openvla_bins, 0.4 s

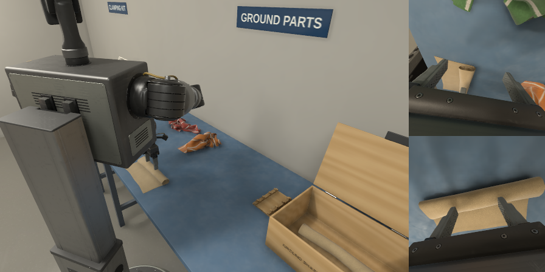R -269 139 1272, 1 87 50, 61 38 -69, 80. L -388 26 1417, 27 95 16, 79 -32 53, 110. Base. Camera 803, -1 -87 -49

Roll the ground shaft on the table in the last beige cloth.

138 124 134 128 128 128 186 128 128 128 128 128 128 255 128 128 128
